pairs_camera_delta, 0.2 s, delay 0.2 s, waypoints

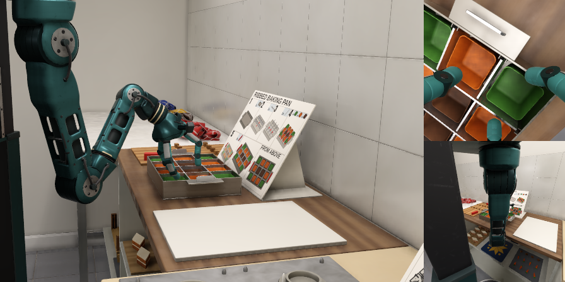R -86 74 1363, 28 92 27, -92 34 -19, 78, tips 0 -48 152, 41 23 152, -41 24 153. Base. Camera 424, 2 -98 -20

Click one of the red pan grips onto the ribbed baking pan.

position x=+1 y=-7 z=-2 rotation rx=-0.1 ry=-0.1 rz=+0.4 grip=+3 thumb thumb_x=+0 thumb_y=-1 thumb_z=+0 index index_x=+2 index_y=+1 index_z=+0 middle middle_x=-1 middle_y=+1 middle_z=+0 | base forward=+0 left=+0 turn_left=+0.0
